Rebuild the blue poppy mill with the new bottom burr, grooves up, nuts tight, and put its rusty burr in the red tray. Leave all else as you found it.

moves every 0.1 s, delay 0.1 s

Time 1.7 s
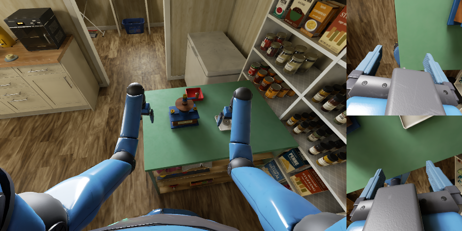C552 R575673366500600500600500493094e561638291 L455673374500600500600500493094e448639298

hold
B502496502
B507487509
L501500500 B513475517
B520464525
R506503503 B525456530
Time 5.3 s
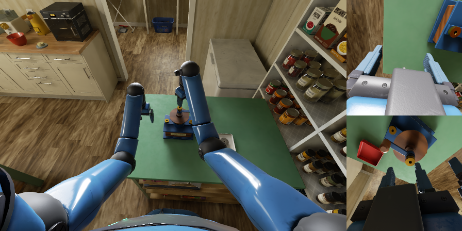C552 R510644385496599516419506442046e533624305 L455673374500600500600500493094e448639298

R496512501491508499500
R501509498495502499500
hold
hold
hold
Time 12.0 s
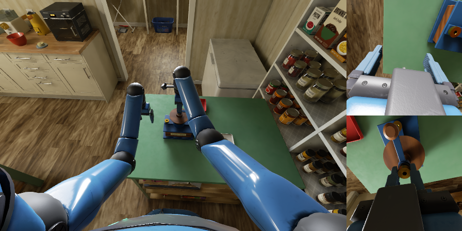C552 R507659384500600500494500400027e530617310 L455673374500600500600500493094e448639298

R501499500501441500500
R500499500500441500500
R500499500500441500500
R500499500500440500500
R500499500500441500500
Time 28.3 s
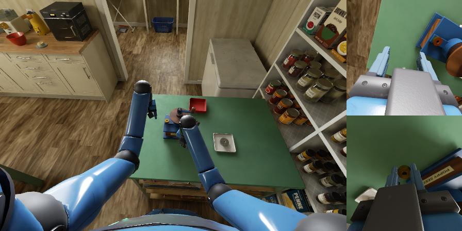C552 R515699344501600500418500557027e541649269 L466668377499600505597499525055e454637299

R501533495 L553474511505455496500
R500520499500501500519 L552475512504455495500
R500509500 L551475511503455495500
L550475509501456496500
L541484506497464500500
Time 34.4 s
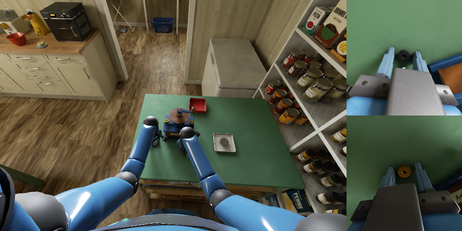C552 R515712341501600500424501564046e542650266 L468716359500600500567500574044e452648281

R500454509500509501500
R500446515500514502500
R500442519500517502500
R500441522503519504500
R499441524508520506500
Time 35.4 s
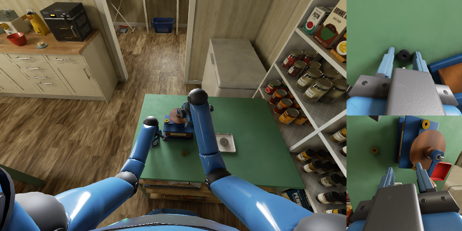C552 R514656365487596523477474594049e539643284 L468716359500600500567500574044e452648282

R488486546488517503500
R489499539483513499500
R491507526482510497500
R494513513487506497500
R497516504
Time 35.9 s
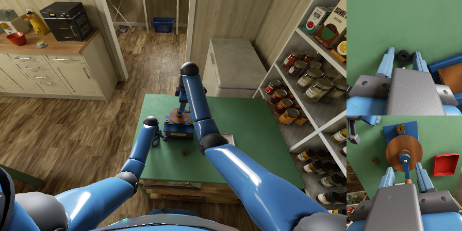C552 R509651384490599502504498600049e534621307 L468716359500600500567500574043e452648281

R499513499499500500500
hold
hold
hold
R498508500502501500500
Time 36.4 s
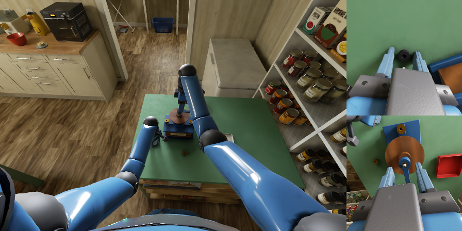C552 R508656384491600500505500600049e533618310 L468716359500600500567500574044e452648281

R497516501503502499500
R497519501503501499500
R498517501502500500468
R499511500
R500504499
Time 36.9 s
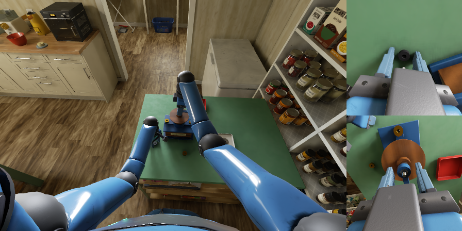C552 R507664385491600504506497600039e533622307 L468716359500600500567500574044e452648281

hold
R500500500
hold
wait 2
R500491500
R501482499
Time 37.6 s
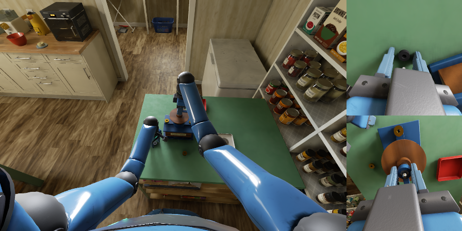C552 R507663385491600504506497600030e533622307 L468716359500600500567500574044e452648281

R503471496500503500500
R506467491501506500500 L500498500
R513478484506511502500 L500493500
R519493476511516504500 L501486499
R524512469508523504500 L507474499504507499500
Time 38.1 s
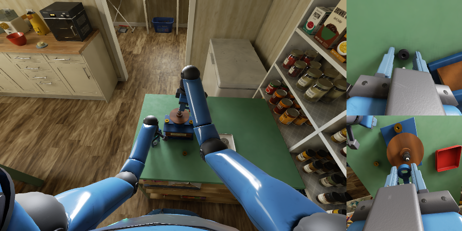C552 R511651379490599512519490598030e535625304 L468714359500600500567500574044e452648281

R526531465499530503500 L516459501511518497500
R525546465491533501500 L524449502516527496500
R521554470486533499500 L529445504520532497500
R516559475487532499500 L533444510523535499500
R514560480493531499500 L534445516525535501500
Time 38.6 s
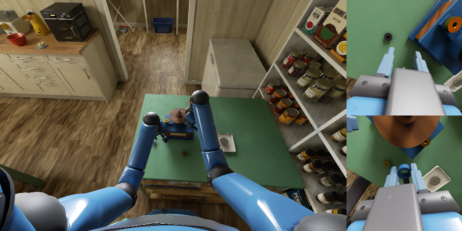C552 R523673363495600507570499572030e541641286 L479689361510596525591481537044e451651273

R514560482498531499500 L535446520526534504500
R513559482500531500500 L537446524527532507500
R512556484500526500500 L537451527527529508500
R509551488500519500500 L534459528526525509500
R504539493500511500500 L526475525519517507500
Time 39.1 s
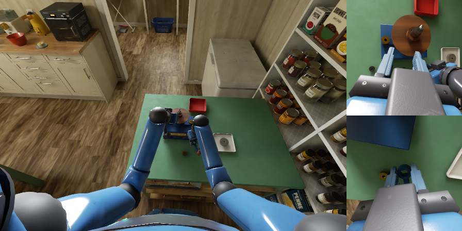C552 R530706353498600505597501525030e545649272 L499661373526577558595491470044e455650272

R501525498500504500518 L515497519509508503500
R500513500500501500500 L505506512
L500504504500500500500
hold
L500500498
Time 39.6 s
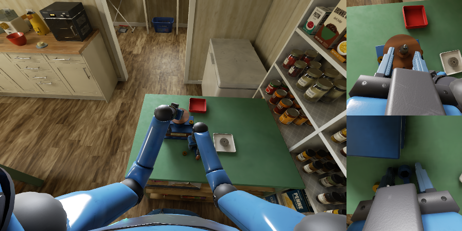C552 R531716352498600505598501518048e546649270 L505658380529571564591500459044e458649275

hold
R500500500
hold
hold
L500500501
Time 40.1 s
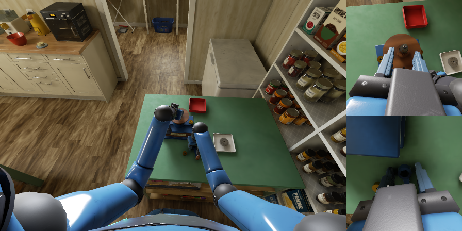C552 R531716352498600505598501519048e546649270 L505658380529571564591500459044e457649275

L501503503
L503506506
L505511511
L506515515
L505513513
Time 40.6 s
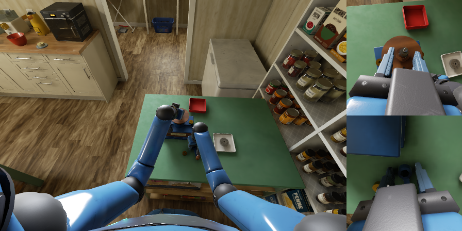C552 R531716352498600505598501519048e546649270 L507663385529571564591500459044e459648278

L504509508500500500464
L502504504
hold
L500499499
hold
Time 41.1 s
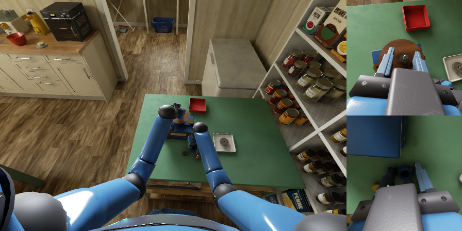C552 R531716352498600505598501519048e546649270 L508666387529571564591500459031e459647280

hold
hold
hold
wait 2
L500494500
L500486500
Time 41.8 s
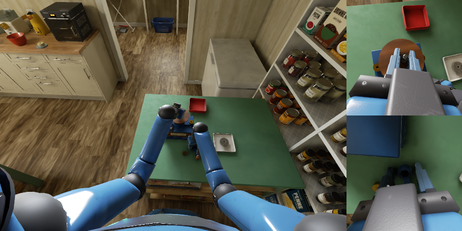C552 R531716352498600505598501519048e546649270 L508666387529571564591500459020e459647279

L500471501
L500459500
L500451500
L500448500
L500447499
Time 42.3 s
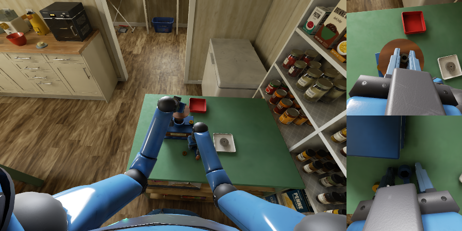C552 R531716352498600505598501519048e546649270 L508651387529572564591500459020e461645284

L500451500
L500463500
L500476499
L499487499
hold
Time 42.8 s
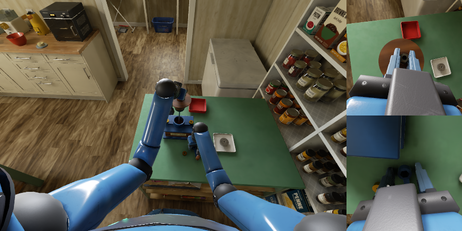C552 R531716352498600505598501519048e546649270 L508631387529571564591500459020e465639292

L500497499
hold
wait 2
L500497498
L500496497
hold
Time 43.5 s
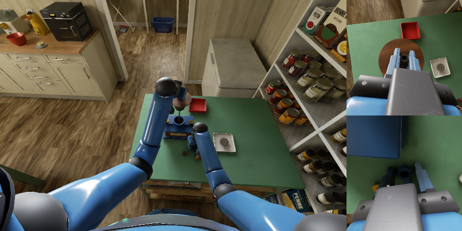C552 R531716352498600505598501519048e546649270 L508630387529571564591500459020e466639293

hold
hold
L496496491501501500500
R500498499 L491494482501502500500
R500491499 L483495467500504500500
R500481498500501500497 L477501455500505500500
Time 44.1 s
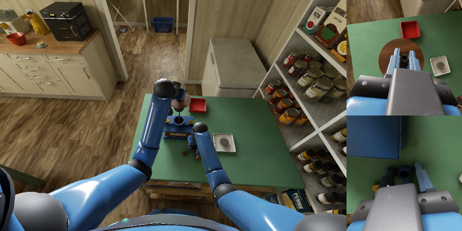C552 R531715351498600505598501519048e546649270 L505628381530571564590500457020e463642288

R500465498500504500500 L475516451500506500500
R500452502499508500500 L477531452500508500500
R498449516498514500500 L480544459500508500500
R495452532497517500500 L484552467500507500500
R493459545497518500500 L487558474499506500500
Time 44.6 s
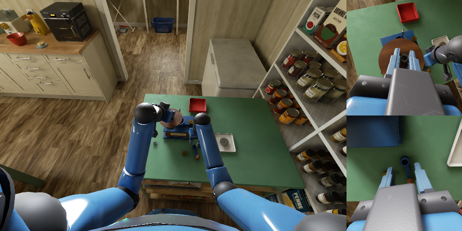C552 R531693357499600504600501503045e545645280 L494644359538571559584500445020e449654262

R492468551498518500500 L489559477499506501500
R492476551498516500500 L489558477500506501500
R493484545498514500500 L490557477500505500500
R496498526500509500500 L492553481500504500500
R499510508 L495546487500503500500
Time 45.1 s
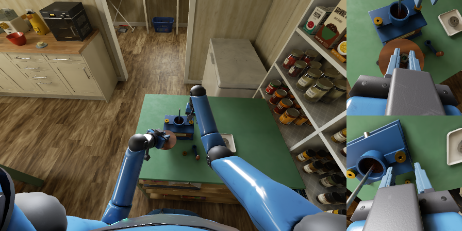C552 R527680382499600499596500473045e541627303 L488677346544571555577500437020e442654236

R500510500 L498531493
L500519498499500500522
R501501499500500500500 L500508500
hold
R500500500
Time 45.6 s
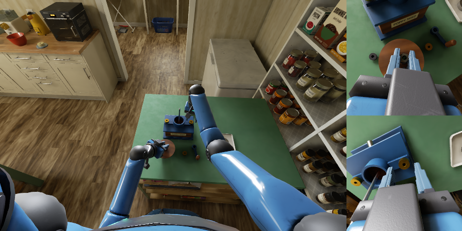C552 R527683383499600500596500472045e540627304 L487691344546571554576500436020e441654235

hold
hold
hold
hold
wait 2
L500500501
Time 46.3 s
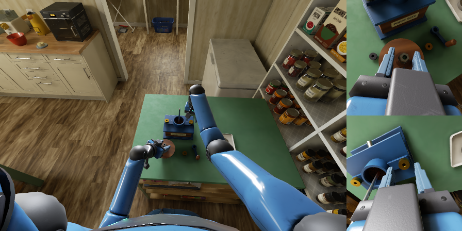C552 R527683383499600500596500472045e540627304 L487690344545571554576500436042e441654235

hold
L500500500
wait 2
R500508500 L496494495
R500516501 L492487491501502502504
R500518500 L488478493503508508500
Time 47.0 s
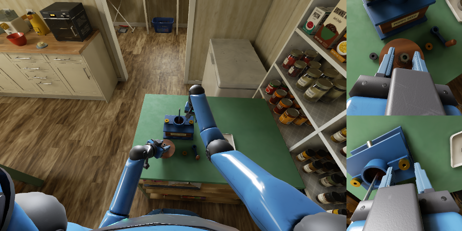C552 R527685383499600500596500472045e540627304 L486690344545571554576500436042e441654234

R500516500500500500471 L486473498504516516500
R500511500 L490477513506527525500
L496485527507536531500
L501491534506542532500
L503493535505544531500
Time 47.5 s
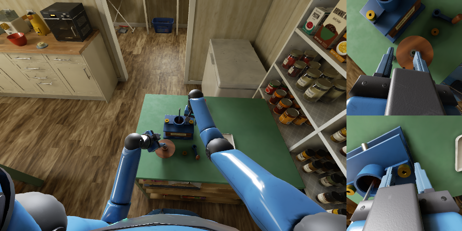C552 R527691383500600500596500472045e541626305 L481679348538581545540529413046e444655247

L504495534504545528500
L505497533502546526500
L506498533500548524500
L507499533499549522500
L508500533497550520500
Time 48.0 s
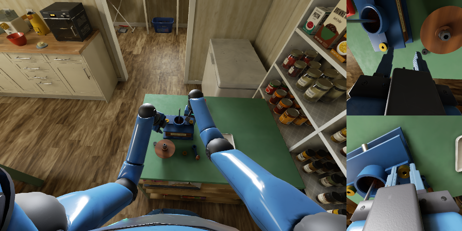C552 R527692383500600499596500472026e540626305 L483677366521595523445531423046e453648279

L507500533495550517500
L507503531494547514500
L506508528493543511500
L504513518495530507500
L502516508498513503500
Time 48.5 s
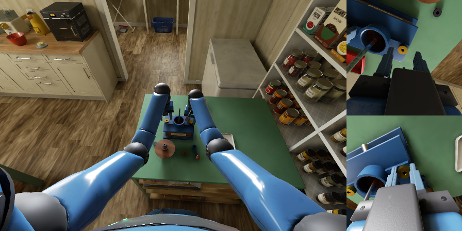C552 R527692383500600499596500472026e540626305 L487678384503600502400503497046e463630306

L500513501
hold
hold
L500500499500500500500
hold
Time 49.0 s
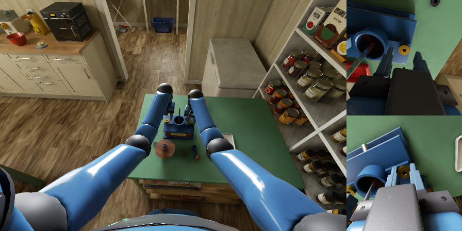C552 R527692383500600499596500472026e540626305 L488683386500600500400500509046e464627309

L500507500
L500514501
L500518501
L500518500500500500470
L500512499
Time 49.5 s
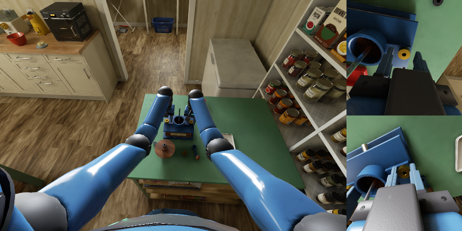C552 R527692383500600499596500472026e540626305 L488690386500600500400500509046e464626310

L501504499
L501501500
L500500500
hold
R500500500
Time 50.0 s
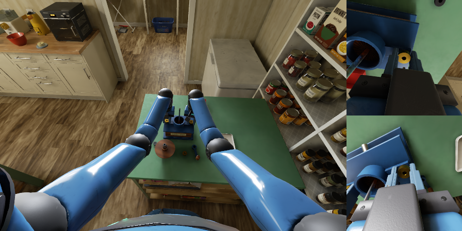C552 R527692383500600499596500472026e540626305 L488692386500600500400500509027e464626310

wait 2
R500500500500475500500 L501499500501475500500
R500500500500450500500 L501499500501450500500
R500500500500442500500 L501499500500442500500
R500500500500441500500 L501499500500442500500
R500500500500440500500 L500499500500441500500
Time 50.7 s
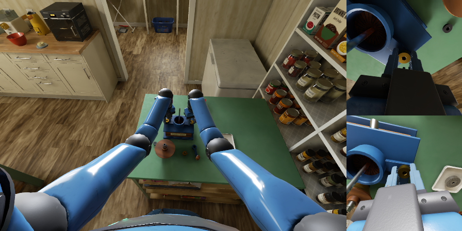C552 R527692383500600499592500540026e540626305 L488692386500600500418500443027e464626310

R500500500500441501500 L500499500501441500500
R500500500500441501500 L500499500501441500500
R500500500500441500500 L500499500500440500500
R500500500500441500500 L500499500501440500500
R500500499500441500500 L500499499501441500500
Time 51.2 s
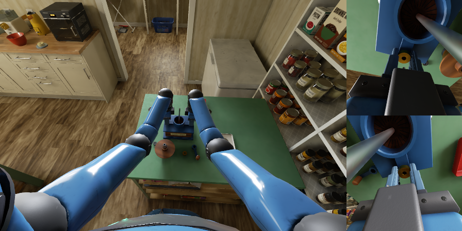C552 R527692383500600500503500600026e540626305 L488692386500600500517500401027e464626310

R500500499500441500500 L500499499500441500500
R500500499500444500510 L500499499500444500510
R500500499500461500509 L500499499501461500508
R500500499500484500500
R500500499500515500500 L500499499500516500500
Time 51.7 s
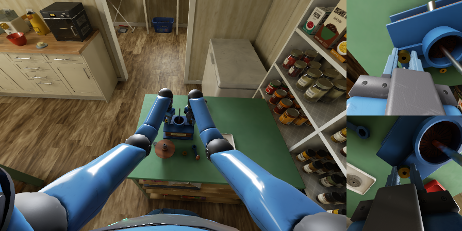C552 R527692383501600500423500564030e540626304 L488692386500600500588500452035e464626309

R500499500500542500500 L500500500500542500500
R500499500500553500500 L500500500500553500500
R500500500500555500500 L500500500500555500500
R500500500500554500500 L500499500500554500500
R500499500500555500500 L500499500500555500500
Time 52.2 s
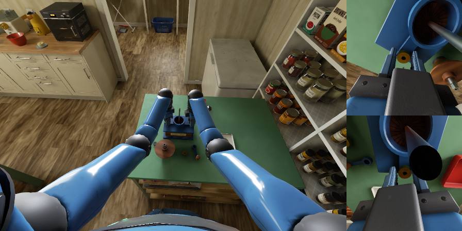C552 R527692383500600500505500600035e540626305 L488692386500600500514500401035e464626309

R500499500500555500500 L500500500500555500500
R500499500500555500500 L500500500500555500500
R500500499500554500500 L500499500500555500500
R500500499500551500481 L500499500500552500481
R500500500500536500500 L500500499500536500500
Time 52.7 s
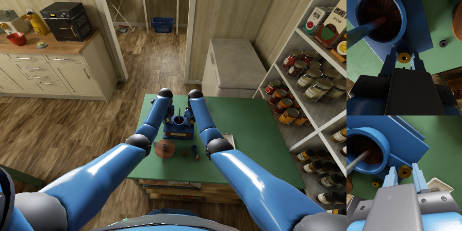C552 R527692383500600500588500548035e540626305 L488691386500600500423500437035e464626310

L500500499
R500499500500483500500 L500500500500482500500
R500499499500455500500 L500499500500455500500
R500500499500443500500 L500499500501443500500
R500499499500441500500 L500499500500441500500
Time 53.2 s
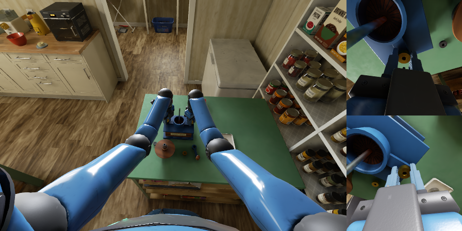C552 R527692383500600500569500572027e540626305 L488692386500600500446500416027e464626310

R500499499500441500500 L500499500500441500500
R500499499500441500500 L500499500500441500500
R500499499500441500500 L500499500500441500500
R500499499500441500500 L500499499500441500500
R500499499500441500500 L500499499500441500500
